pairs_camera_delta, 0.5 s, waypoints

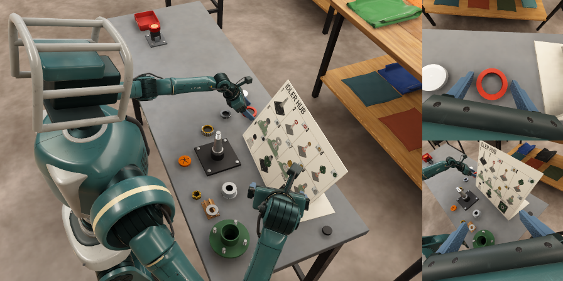R 166 129 905, 14 -9 99, 98 17 -13, 110. L 164 -130 1537, 59 46 66, 12 76 -64, 79. Base. Camera 1108, 1 -64 -77

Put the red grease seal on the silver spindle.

R: position x=-1 y=+0 z=+0 | L: position x=+0 y=+0 z=+0 rotation rx=-0.1 ry=-0.3 rz=+0.3 grip=-26 | base forward=+0 left=+0 turn_left=+0.0
